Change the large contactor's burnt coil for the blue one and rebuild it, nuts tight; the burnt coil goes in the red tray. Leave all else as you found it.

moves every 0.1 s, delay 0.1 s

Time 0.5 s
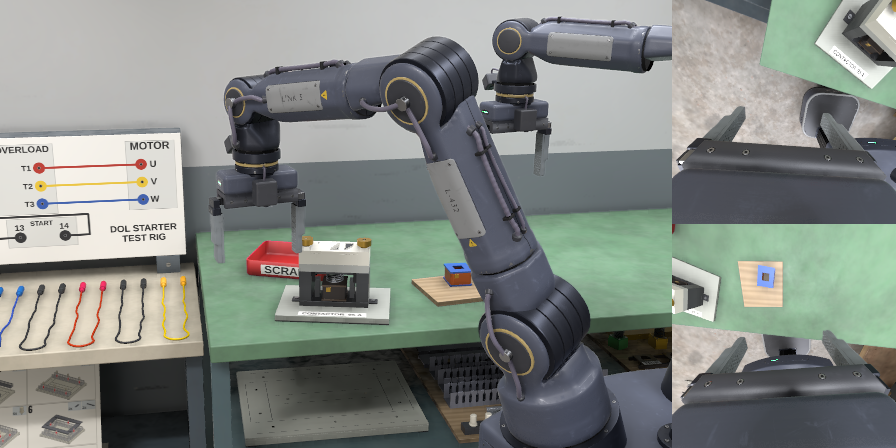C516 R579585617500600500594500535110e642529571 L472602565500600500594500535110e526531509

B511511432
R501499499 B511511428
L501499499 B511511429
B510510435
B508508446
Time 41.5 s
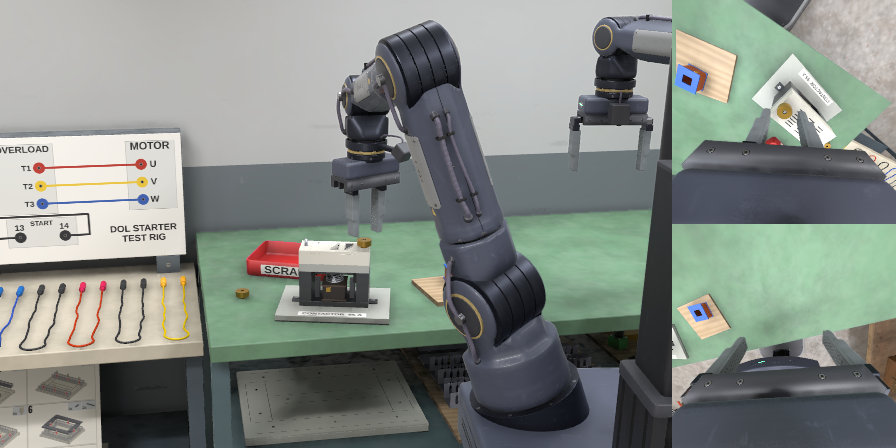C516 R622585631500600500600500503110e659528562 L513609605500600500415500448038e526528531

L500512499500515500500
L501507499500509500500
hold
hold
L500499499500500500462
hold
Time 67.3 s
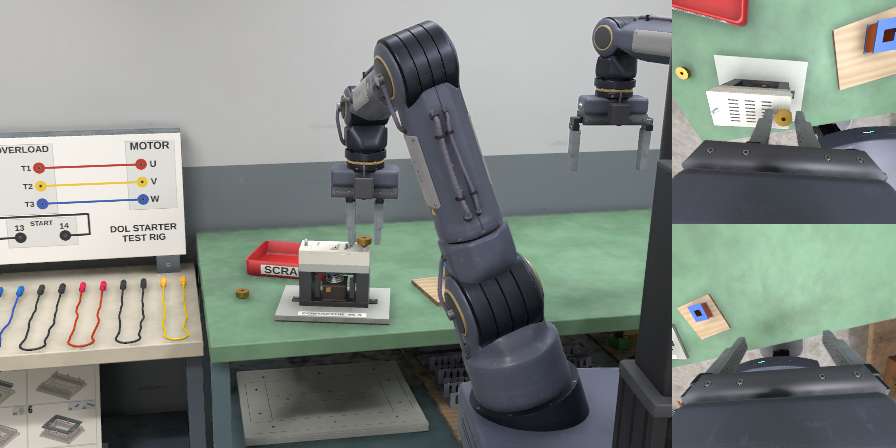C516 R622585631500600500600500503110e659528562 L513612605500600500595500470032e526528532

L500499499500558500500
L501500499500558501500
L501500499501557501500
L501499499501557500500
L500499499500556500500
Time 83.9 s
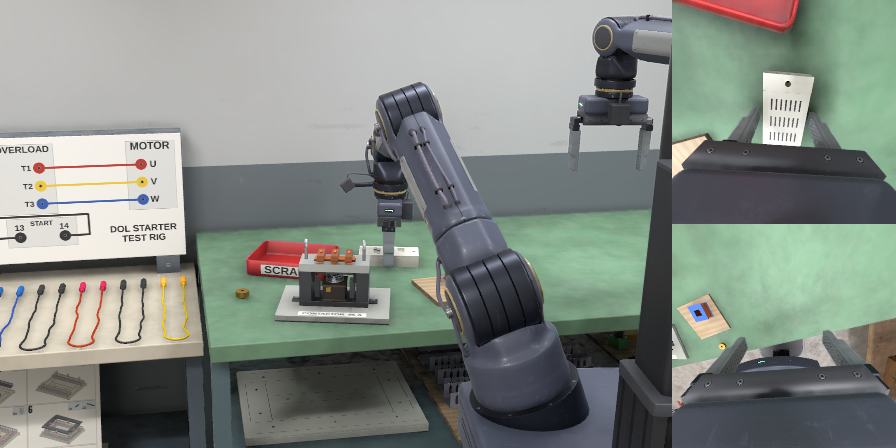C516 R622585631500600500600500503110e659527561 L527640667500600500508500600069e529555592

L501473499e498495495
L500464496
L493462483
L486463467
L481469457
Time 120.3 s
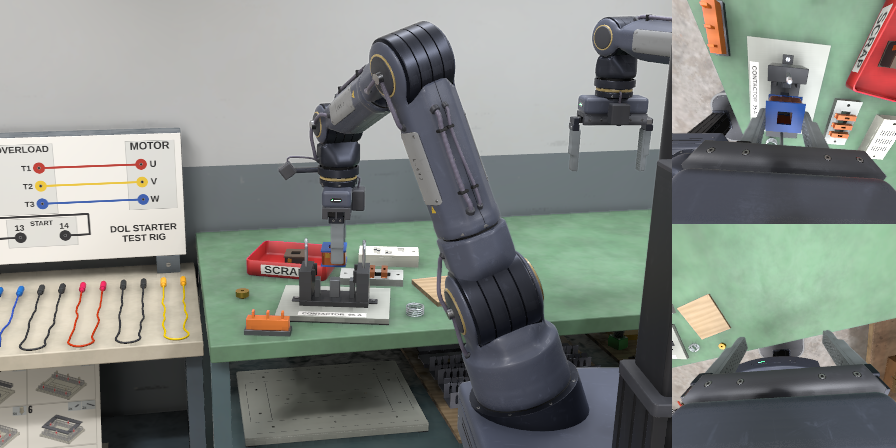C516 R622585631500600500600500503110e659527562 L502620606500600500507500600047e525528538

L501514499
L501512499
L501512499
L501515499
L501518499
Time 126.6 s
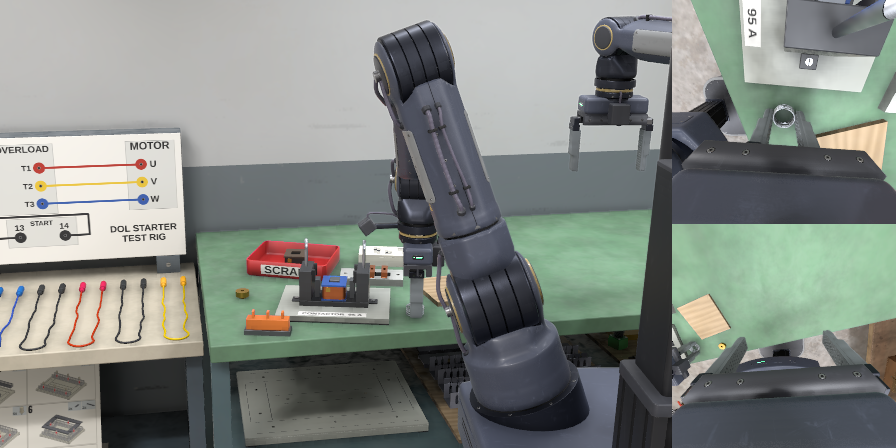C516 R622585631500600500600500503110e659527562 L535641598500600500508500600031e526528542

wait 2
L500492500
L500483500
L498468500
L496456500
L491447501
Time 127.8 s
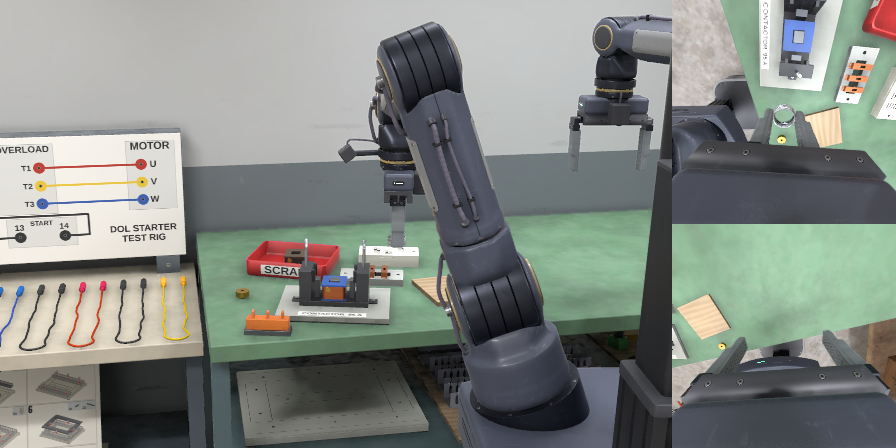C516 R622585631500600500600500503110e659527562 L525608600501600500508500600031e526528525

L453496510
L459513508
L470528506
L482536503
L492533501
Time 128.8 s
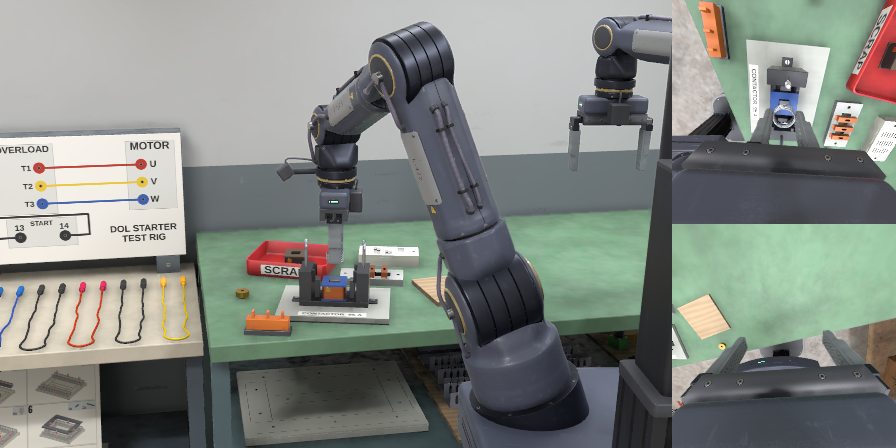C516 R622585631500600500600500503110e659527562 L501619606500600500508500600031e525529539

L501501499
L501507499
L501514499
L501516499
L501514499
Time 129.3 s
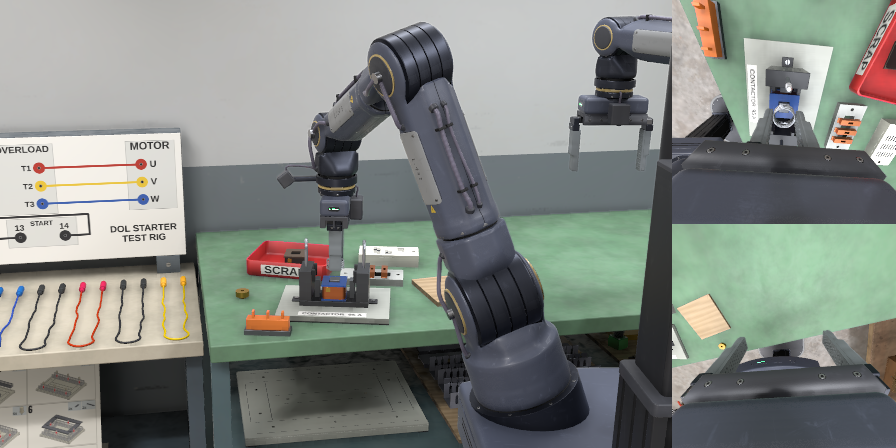C516 R622585631500600500600500502110e659527562 L501624606500600500508500600031e525529541

L501511499
L501509499
hold
L501501499
hold
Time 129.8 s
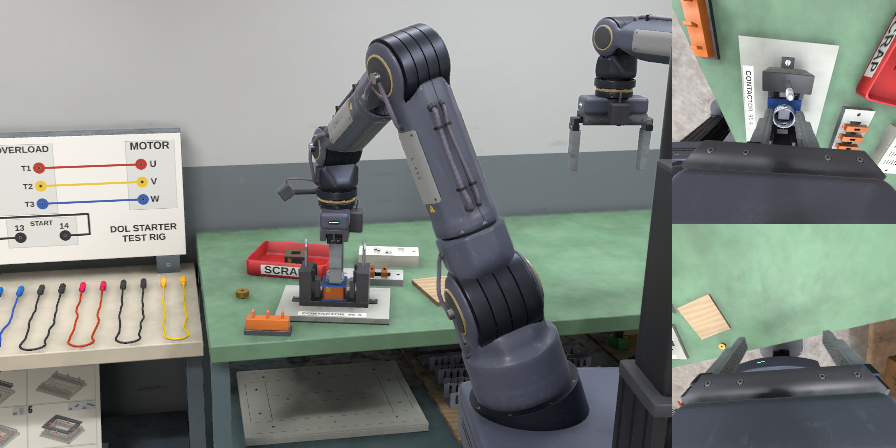C516 R622585631500600500600500503110e659527562 L501628606500600500508500600031e524529543

hold
L501500499500499500514
hold
hold
hold
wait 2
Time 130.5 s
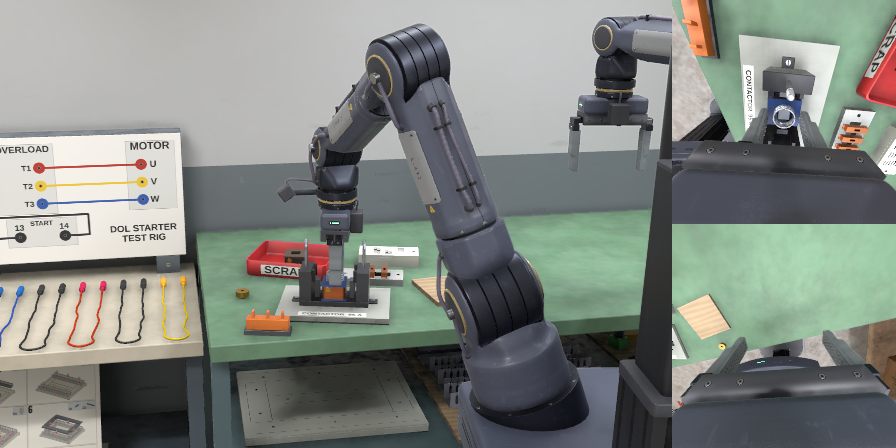C516 R622585631500600500600500503110e659527562 L501629606500600500507500600045e524529543

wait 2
L500493499
L500485499500500500488
L501471499
L500460498
L493455491
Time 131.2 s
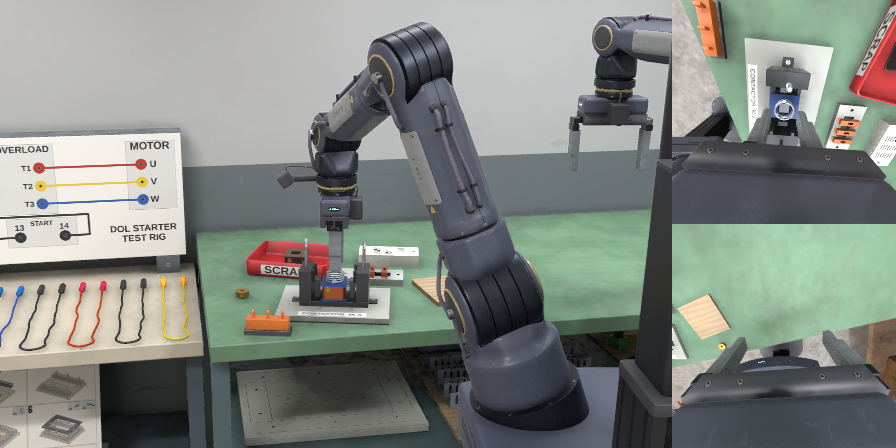C516 R622585631500600500600500503110e659527562 L501618606500600500507500600033e525528538

L484458483
L476470475
L471484470
L467499466500501500500
L466512465
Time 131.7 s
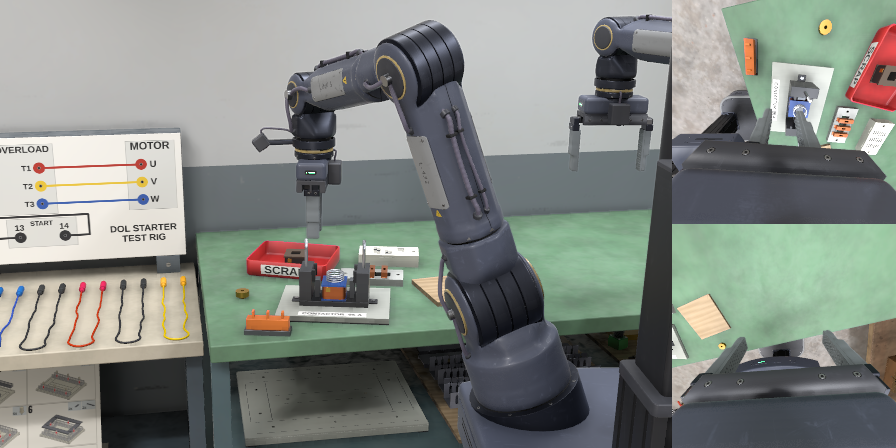C516 R622585631500600500600500503110e659527562 L488606593500600500508500600033e527528528

L469523467
L472531470
L477538475
L483539482
L491531489
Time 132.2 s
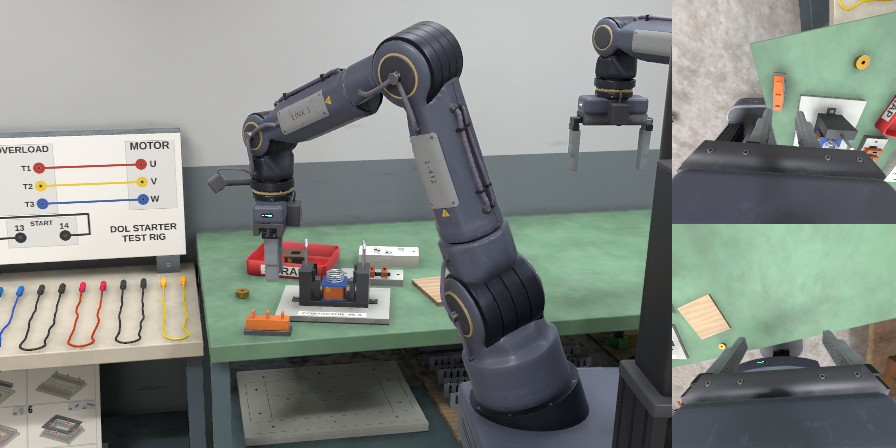C516 R622585631500600500600500502110e659527562 L474623579501600500508500600033e525528532

L496519495
L500509498
hold
hold
hold
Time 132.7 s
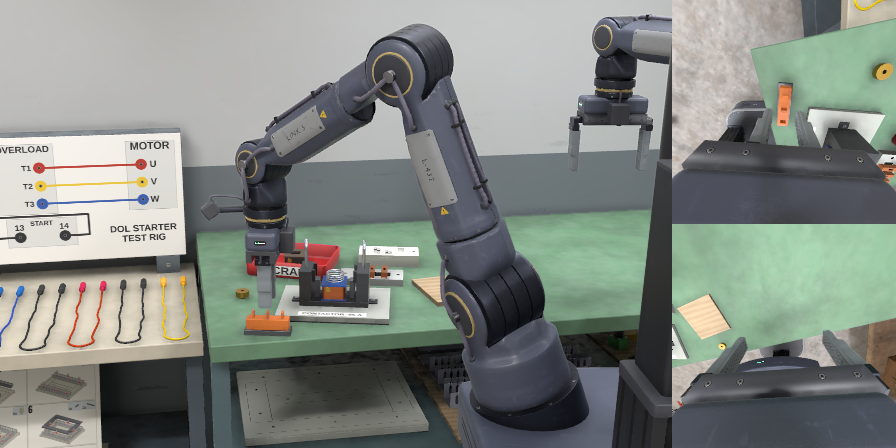C516 R622585631500600500600500503110e659527562 L473628578500600500508500600033e524529535

L501504499500499500500
L502510499
L502518499500499500500
L501522499
L501519499
L501512499
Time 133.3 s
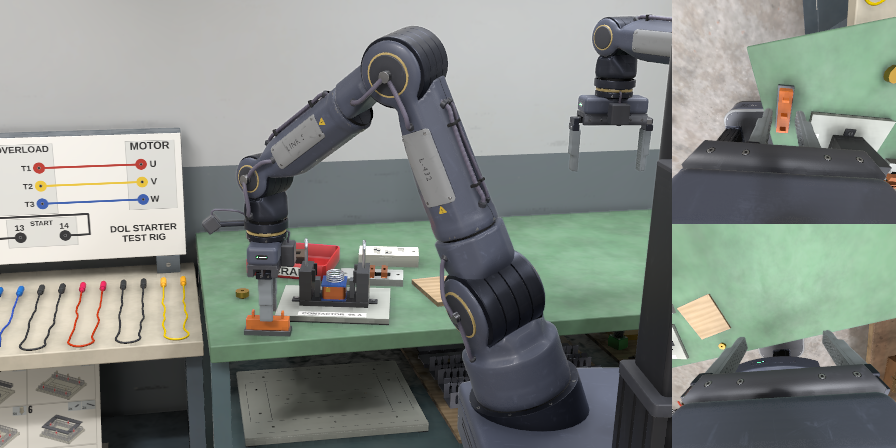C516 R622585631500600500600500503110e659527562 L473635578500600500507500600033e522530539

L501505499
hold
hold
L501499499500500500481
hold
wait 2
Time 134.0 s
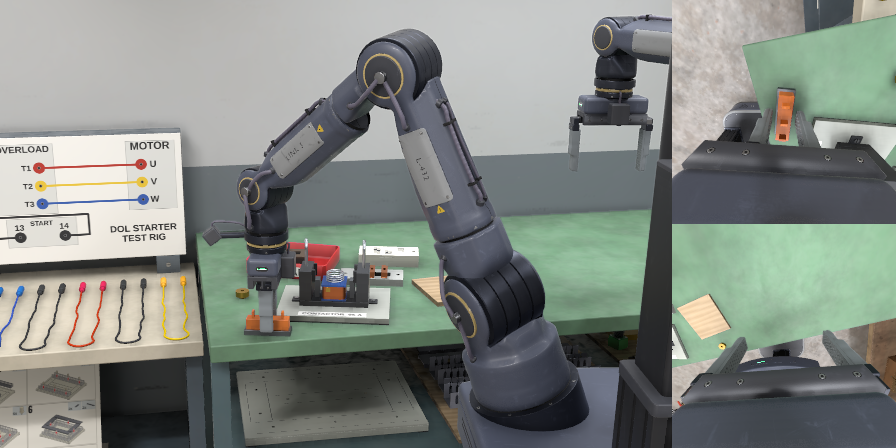C516 R622585631500600500600500503110e659527562 L473639578500600500507500600030e521530541

hold
hold
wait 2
L501492499
L501482500
L504467503501500501500
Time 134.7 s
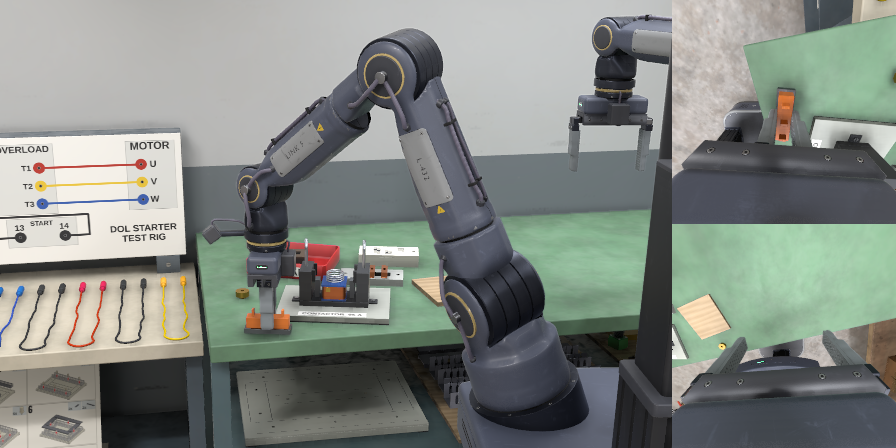C516 R622585631500600500600500503110e659527562 L473637578500600500507500600019e522530541

L509456508501500502500
L516450514500500502500
L521452520500500502500
L526457525500500502500
L530462529500500502500
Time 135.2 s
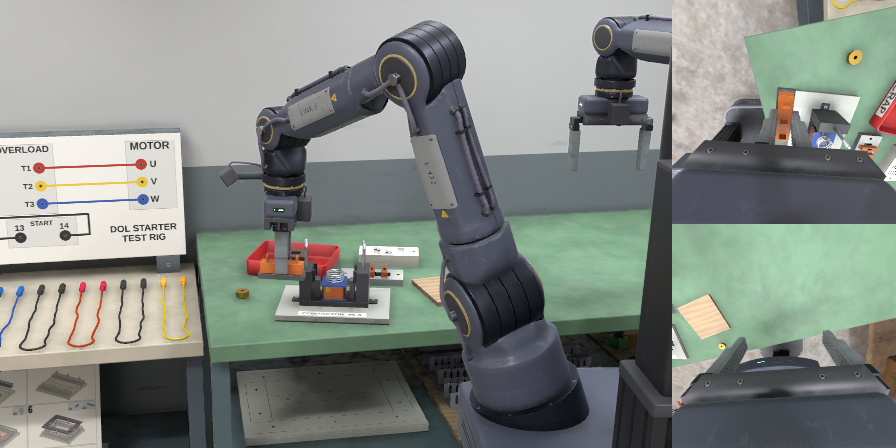C516 R622585631500600500600500503110e659527562 L481613587497600500507500600019e527528527

L534468532500500502500
L536475533500501502500
L535486532500501502500
L529498528501500502500
L519511518501500502500
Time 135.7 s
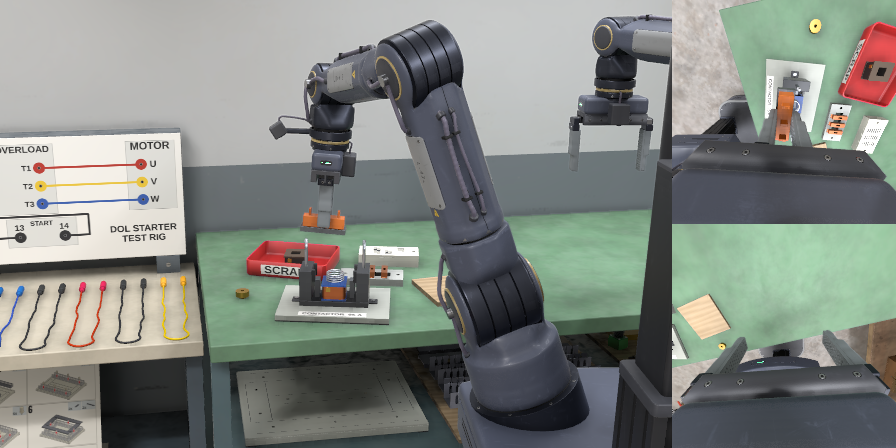C516 R622585631500600500600500502110e659527562 L497602602493600500507501600019e526528529

L509521508
L502527501
L501528499
L501522499
L501513499
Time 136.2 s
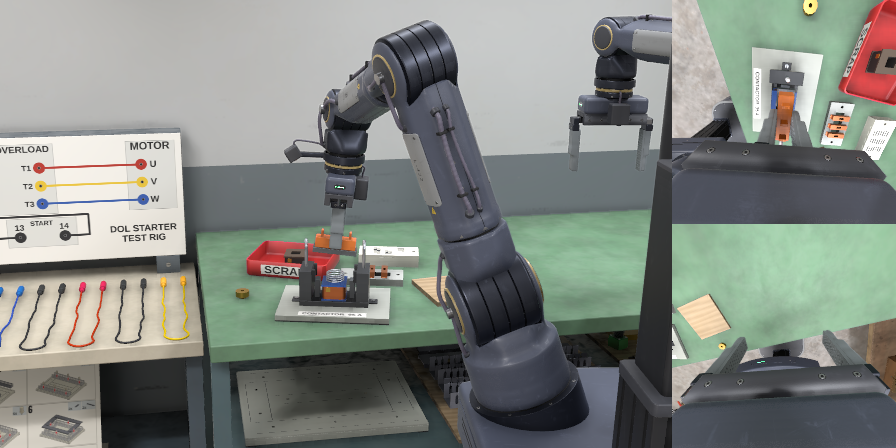C516 R622585631500600500600500503110e659527562 L501615606492600501507500600019e526528535

L500505499
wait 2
L501499499
hold
L501501499
L501503499
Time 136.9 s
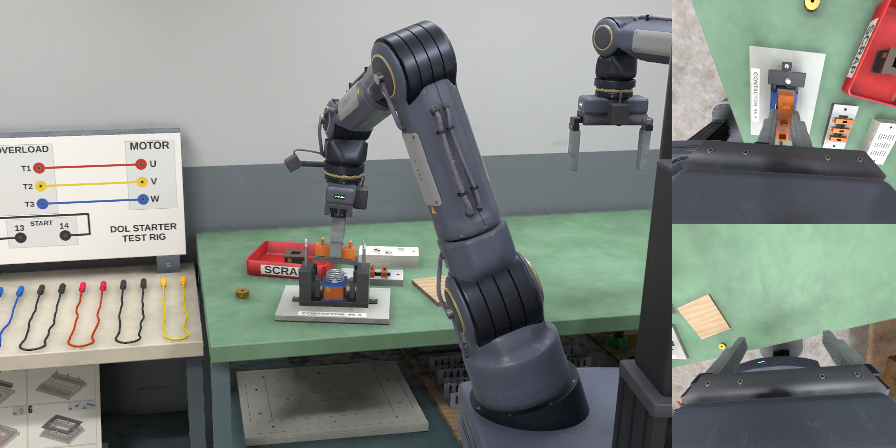C516 R622585631500600500600500503110e659527562 L500617606491600501507500600019e525528536

L501504499
L500504499
L501503499
L502502499
L503501499
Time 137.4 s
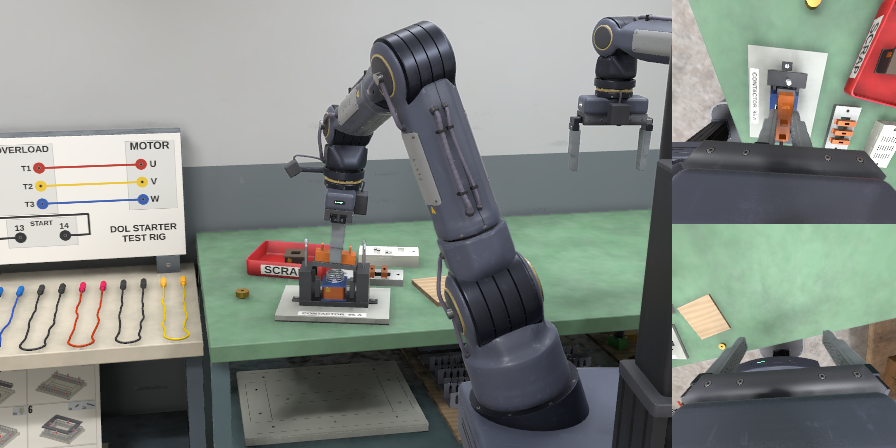C516 R622585631500600500600500503110e659527562 L501620606492600501507500600019e525528537

L502502499
L501503499500500498500
L501503499500500494500
L500503499500500493500
L500502499499500495500
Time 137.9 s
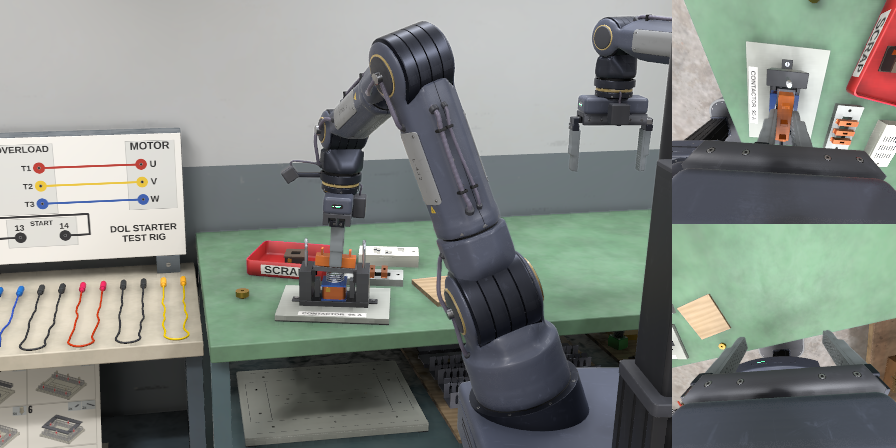C516 R622585631500600500600500503110e659527562 L501622606497600501507500600019e525528538

L500501499
L501500499500500499500
hold
hold
L501500499500500500515
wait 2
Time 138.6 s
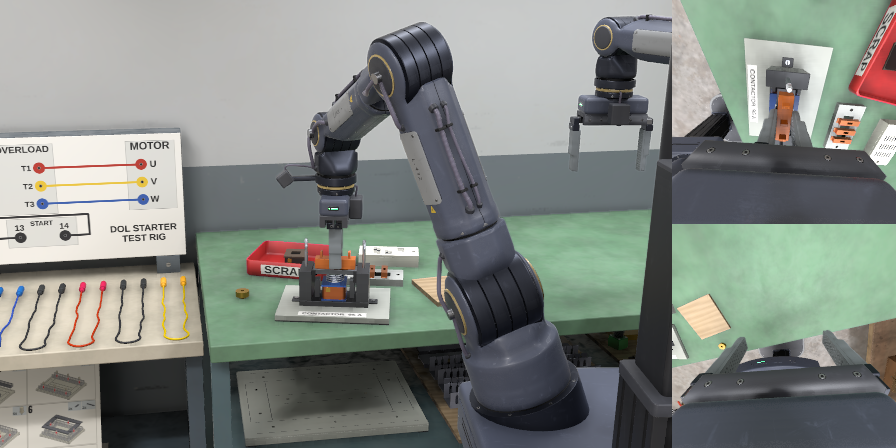C516 R622585631500600500600500502110e659527562 L501622606500600500507500600019e525529540

hold
hold
L500499499
hold
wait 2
L501492499
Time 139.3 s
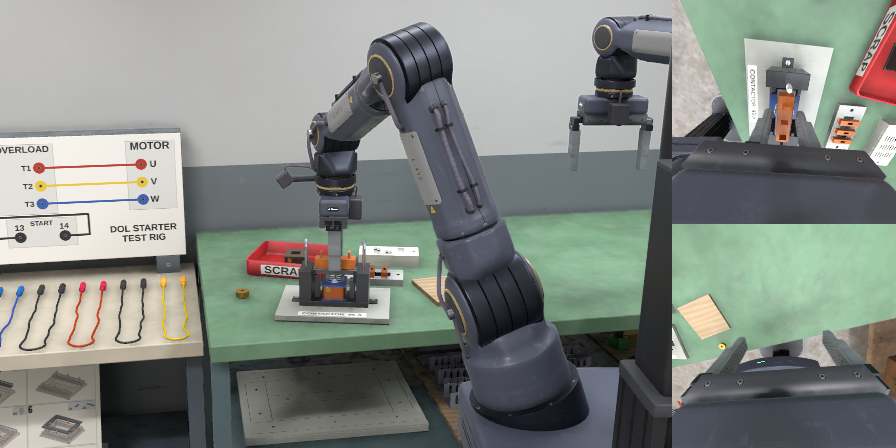C516 R622585631500600500600500503110e659527562 L500623606500600500507500600034e525529540

L501484499500500500536
L501471499
L502462501
L506463510
L511470520
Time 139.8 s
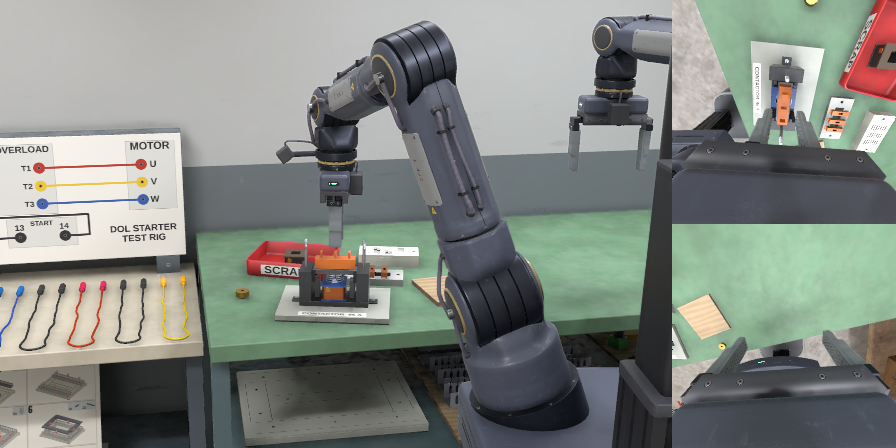C516 R622585630500600500600500502110e659527562 L501608607500600500507500600046e525528536

L518484531
L522496540
L524510543
L523520541
L521530537
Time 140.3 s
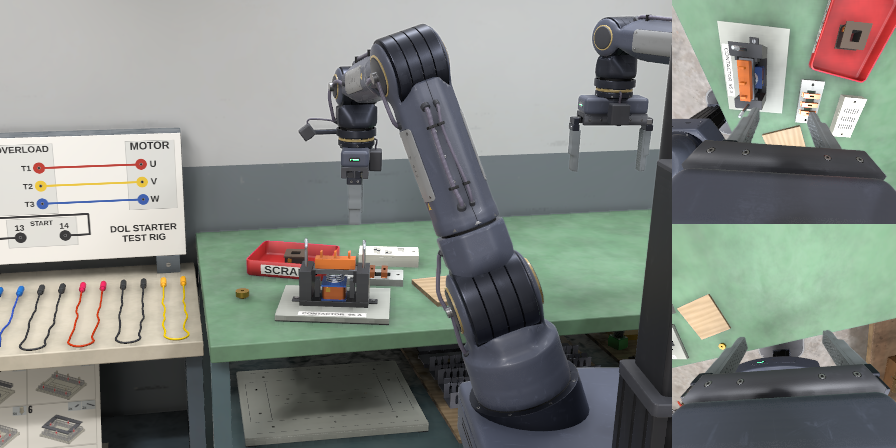C516 R622585631500600500600500502110e659527562 L512608628500600499507501600070e526531553

L518537532
L514542524
L510543517
L505534508
L502521502
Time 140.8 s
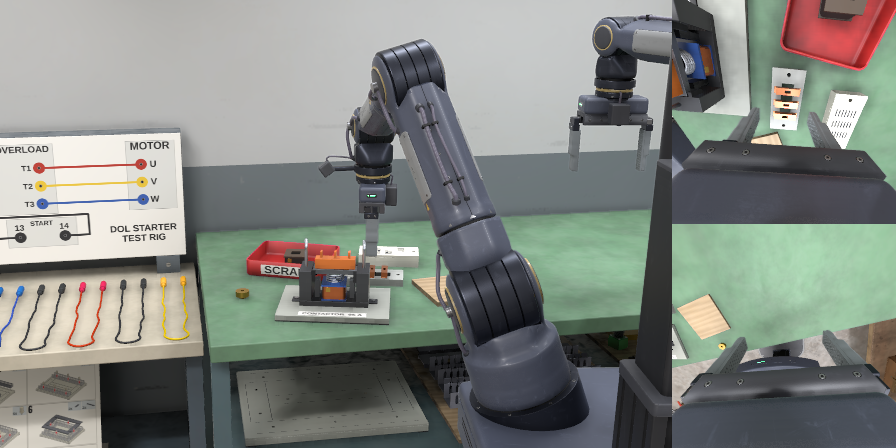C516 R622585631500600500600500502110e659527561 L518629640500600499507501600070e527537569

L501510499
L500503499
hold
hold
L500509499
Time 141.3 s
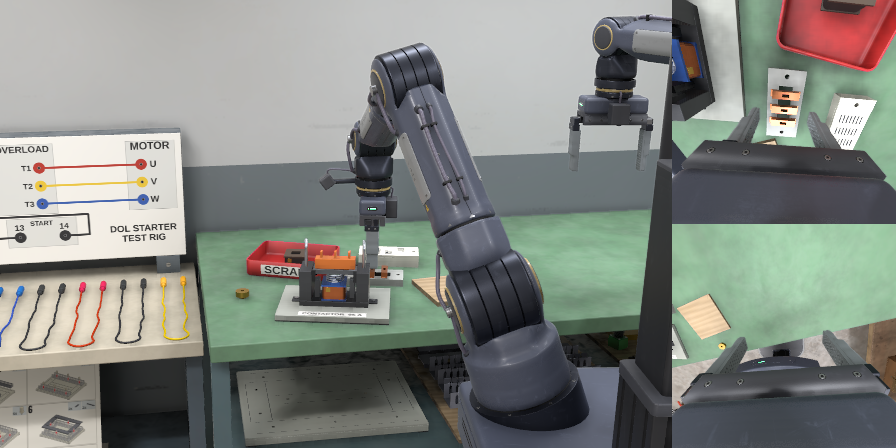C516 R622585631500600500600500503110e659527561 L518632640500600500507500600070e526538570

L500518499
L500522499
L501518499
L501511499
hold
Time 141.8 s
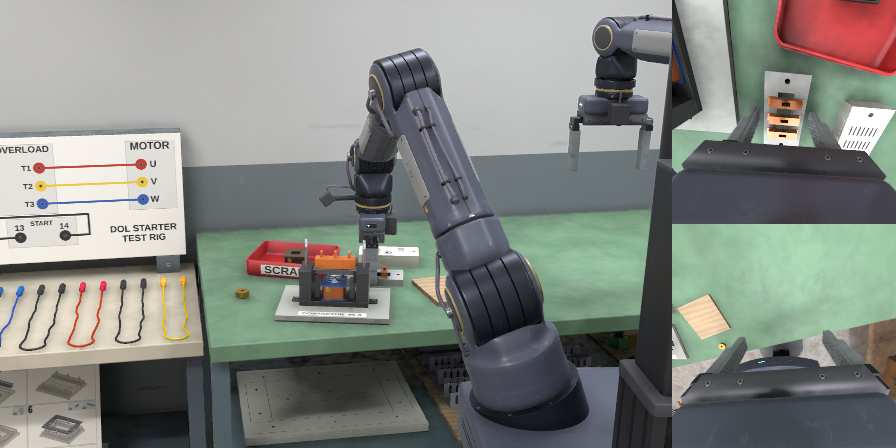C516 R622585631500600500600500502110e659527561 L518641640500600500507500600070e526540573

hold
L500499499500500501481
hold
hold
L501499499
hold
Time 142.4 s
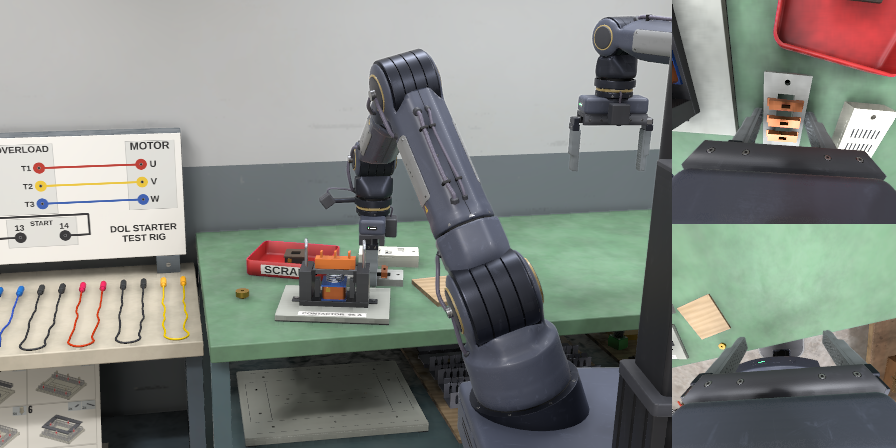C516 R622585631500600500600500503110e659527561 L518641640500600500507500600055e526540574

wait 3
L501497499
L501494499
L500487499
L500480499
L500472497
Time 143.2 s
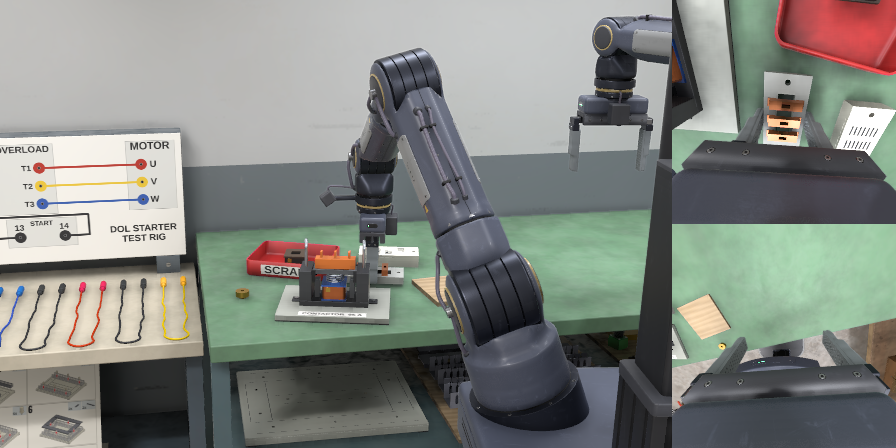C516 R622585631500600500600500502110e659527561 L518638640500600500507500600055e526539572

L499466495
L496462491
L494463487
L492464483499500501500
L490466479
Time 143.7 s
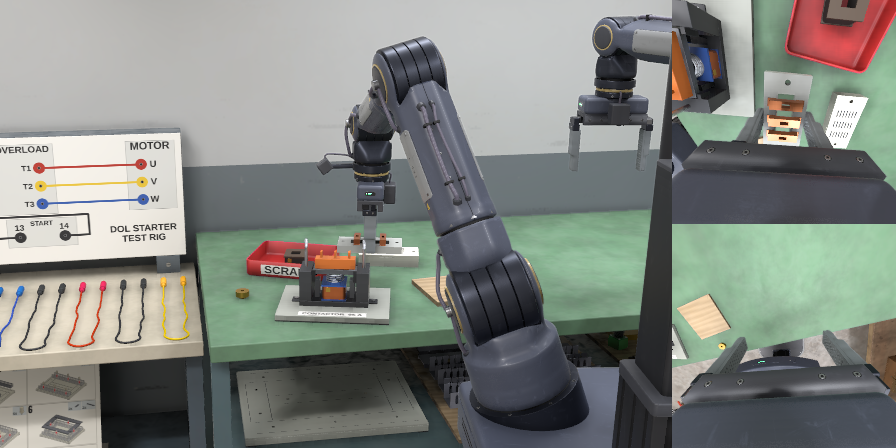C516 R622585631500600500600500503110e659527561 L516621635500600500507500600055e527534562

L488469476
L487472472
L486476469499500501500
L484479468
L484485467499500501500
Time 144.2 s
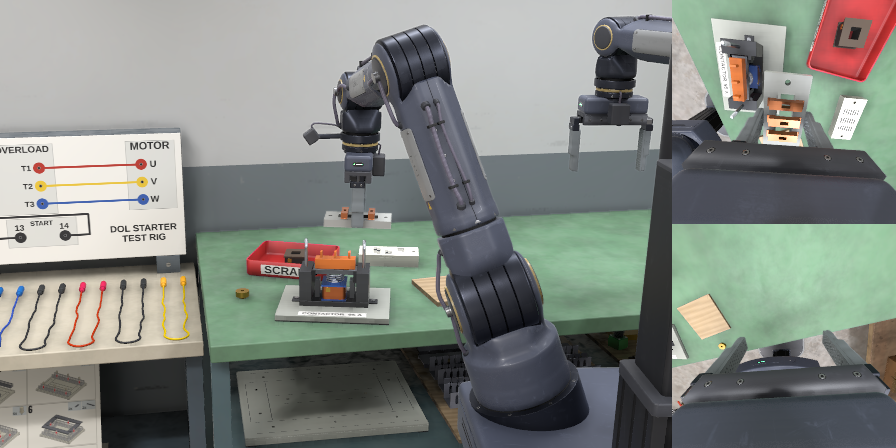C516 R622585631500600500600500503110e659527561 L509606622498600499507501600055e526529547

L483489466
L486495470499500501500
L489500476
L492506483499500501500
L495509490
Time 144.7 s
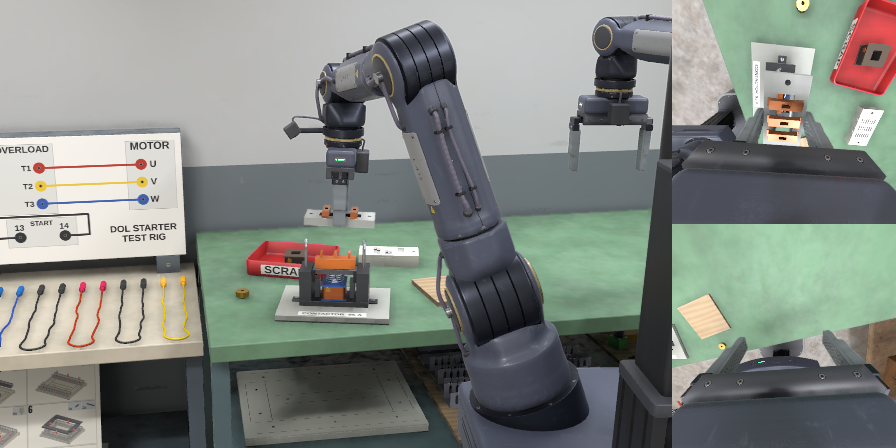C516 R622585631500600500600500503110e659527562 L502603608497600497507503600055e526528536

L499509496
L501508498
hold
hold
hold
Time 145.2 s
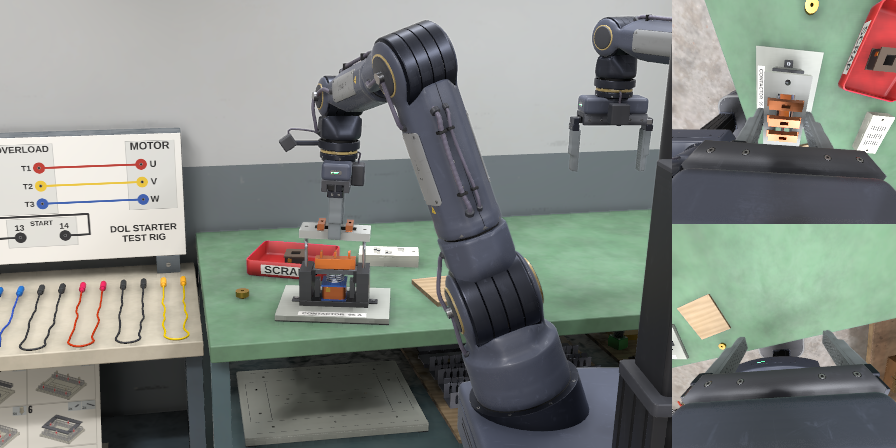C516 R622585631500600500600500503110e659527562 L500608606496600497507503600055e526528536

hold
L501500499
L501501499
L501502499
L501503499
L501504500
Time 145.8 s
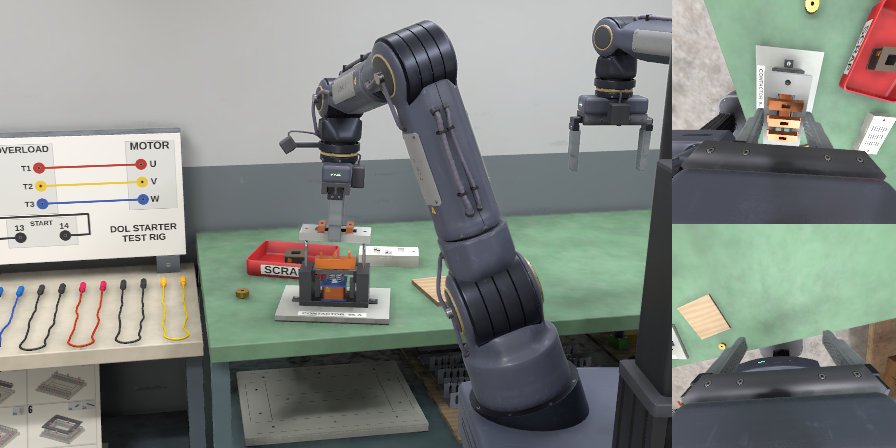C516 R622585631500600500600500503110e659527562 L500609606497600497507503600055e526528536

L501504500
L501504499
L501504499
L501504499
L501504499
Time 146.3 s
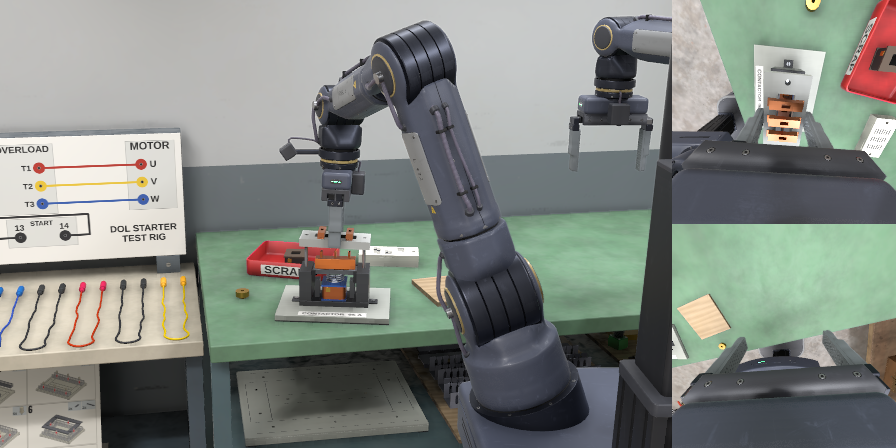C516 R622585631500600500600500503110e659527562 L500612606496600497507503600055e526528537

L501504499
L502504499
L501504499
L501504499501500499500
L501504499502500498500
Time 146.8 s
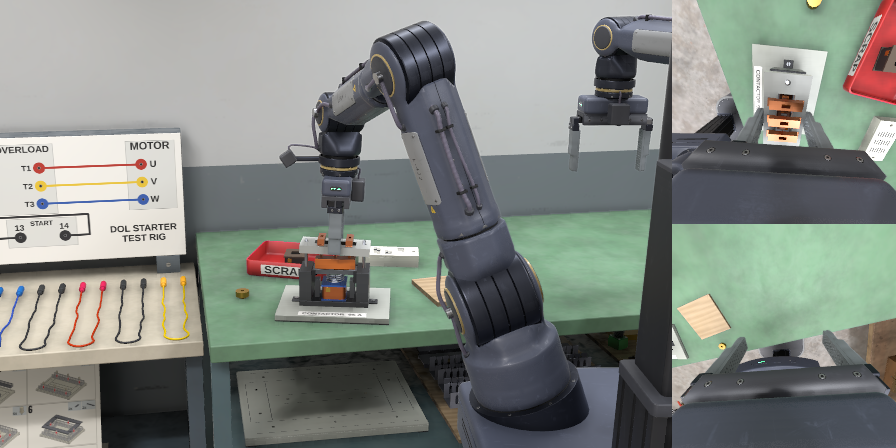C516 R622585631500600500600500503110e659527562 L500615606497600497507503600055e525528538

L501504499502500498500
L501504499502500498500
L501504499
L501504499
L501504499
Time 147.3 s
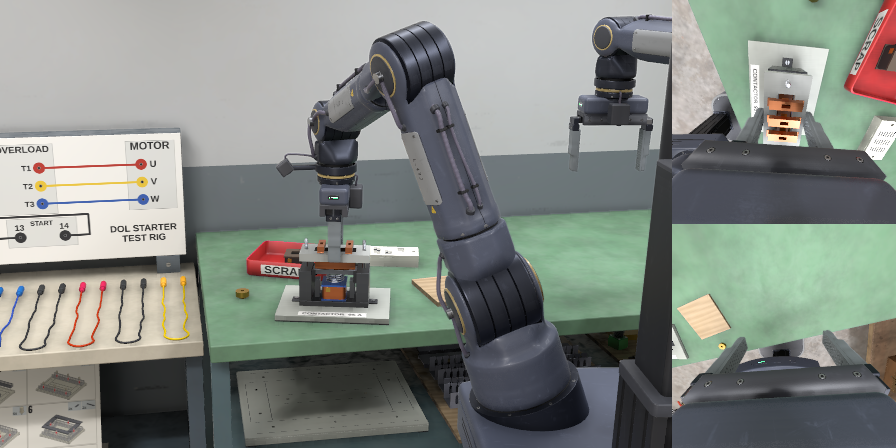C516 R622585631500600500600500503110e659527562 L500618606500600500507500600055e525528538

L501504499
L501503499
L501503499
L501504499
L501504499
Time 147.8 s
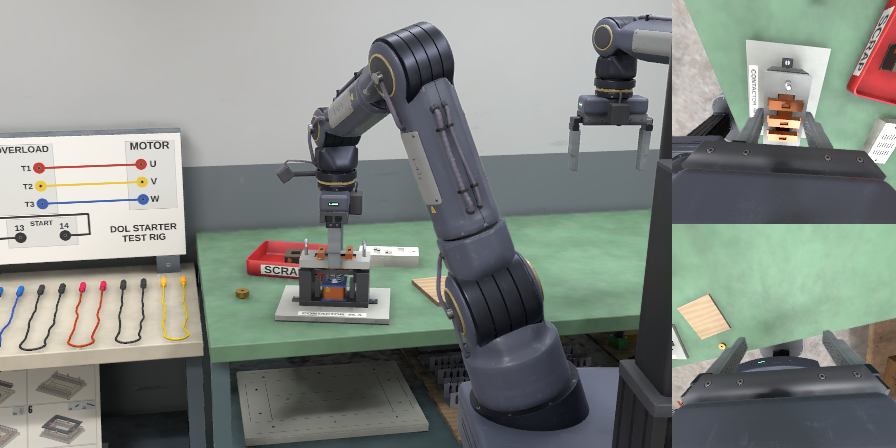C516 R622585631500600500600500503110e659527562 L500621606500600500507500600055e525529539

L501504499
hold
hold
L501498499
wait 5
L501500499500500500514
hold
L501499499
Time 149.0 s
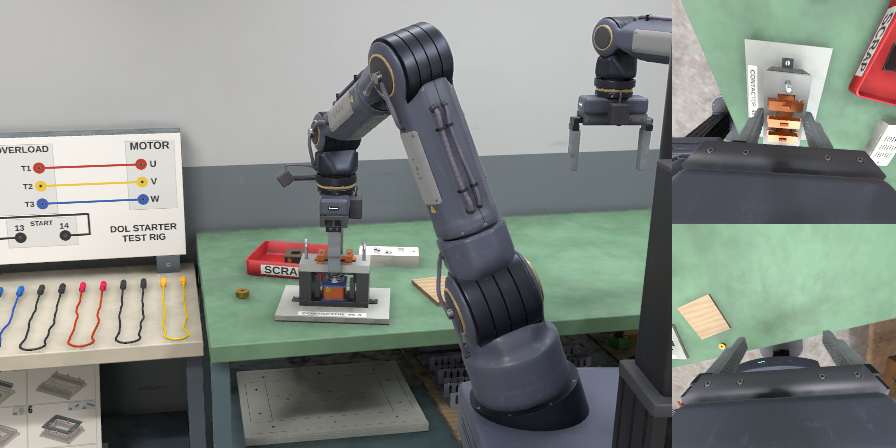C516 R622585631500600500600500503110e659527562 L500622606500600500507500600055e525529540

hold
hold
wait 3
L501492499
L501484499
L501475499
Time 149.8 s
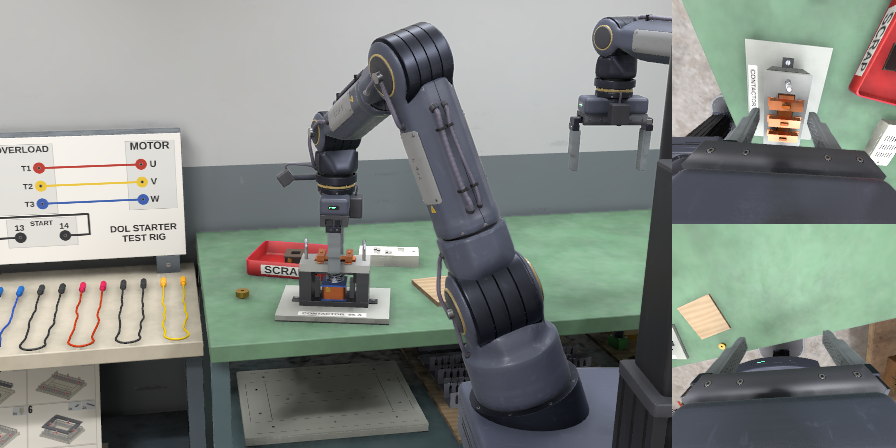C516 R622585631500600500600500502110e659527562 L500621606500600500507500600069e525529540

L502470501
L507474513
L513485527
L519497541
L523505548
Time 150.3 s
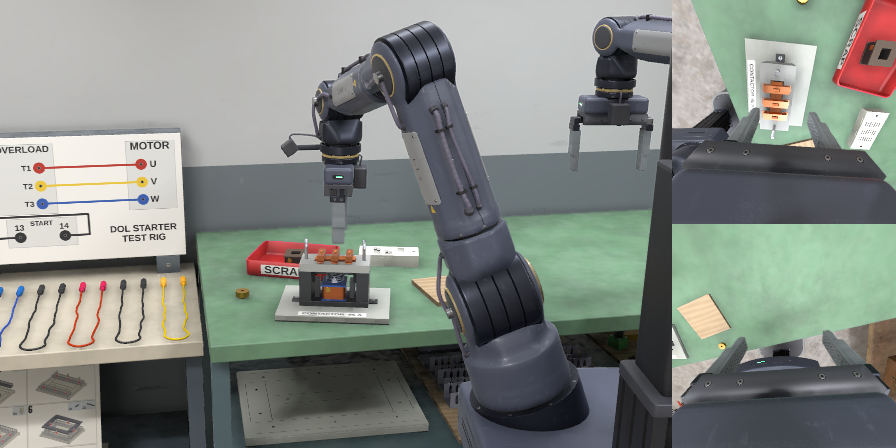C516 R622585630500600500600500502110e659527562 L503610611500600500507500600069e525528540

L524511550
L524514549501500500500
L523517548
L523519548
L523520548
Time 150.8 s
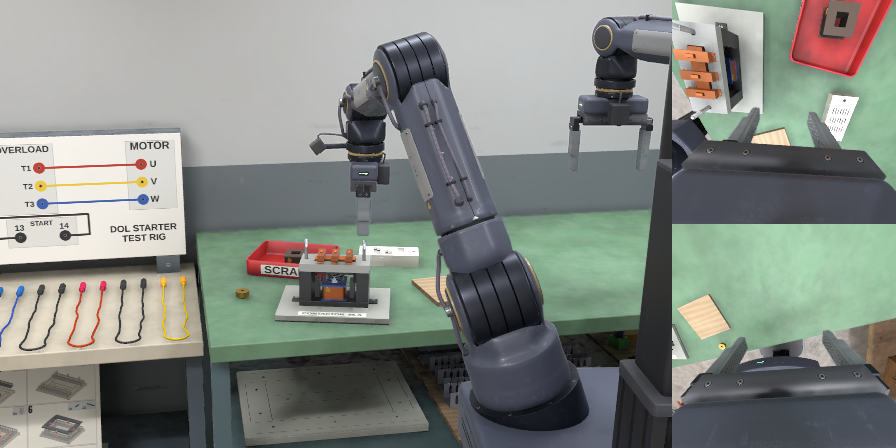C516 R622585631500600500600500503110e659527561 L516617640500600499507501600069e528536569

L522521546
L521523544
L519523541
L513519529
L508514516
